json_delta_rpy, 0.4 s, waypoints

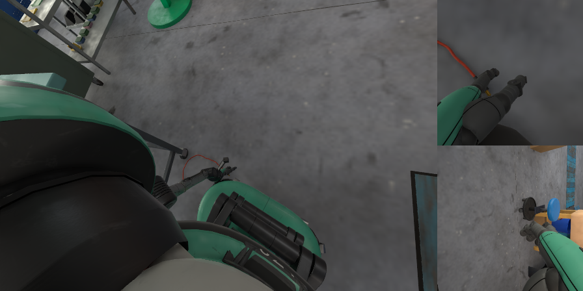R 458 -381 999, 22 -56 -80, 67 68 -30, 96, tips 15 -36 106, 21 130 107, 4 130 108, -13 131 104, -30 124 85. L 206 199 98, -12 -75 -65, -32 -59 74, 48, tips 69 -88 86, 34 -146 93, 6 -156 99, -23 -148 93, -49 -124 82. Base. Head 35 50. Camera 253 44 980, 10 37 -92, 50 -82 -28

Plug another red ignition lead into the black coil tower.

{"right": {"position": {"x": 0.2, "y": 0.0, "z": -0.1}, "thumb": {"thumb_x": 0.7, "thumb_y": -0.5, "thumb_z": 0.1}, "index": {"index_x": -0.2, "index_y": -0.3, "index_z": 0.5}, "middle": {"middle_x": 0.1, "middle_y": 0.0, "middle_z": -0.1}, "ring": {"ring_x": -0.1, "ring_y": 0.2, "ring_z": -0.1}, "little": {"little_x": -0.5, "little_y": 1.6, "little_z": -2.2}}, "left": {"position": {"x": -2.9, "y": 0.2, "z": -10.9}, "rotation": {"roll": 0.4, "pitch": 0.3, "yaw": 0.0}, "thumb": {"thumb_x": 0.1, "thumb_y": 0.0, "thumb_z": -0.1}, "index": {"index_x": 0.2, "index_y": 0.7, "index_z": 0.8}, "middle": {"middle_x": 0.1, "middle_y": -1.6, "middle_z": -1.7}, "little": {"little_x": -0.1, "little_y": -0.4, "little_z": 0.1}}, "base": {"forward": 0.1, "left": 0.1, "turn_left": 0.0}, "head": {"pan": -0.1, "tilt": 0.0}}
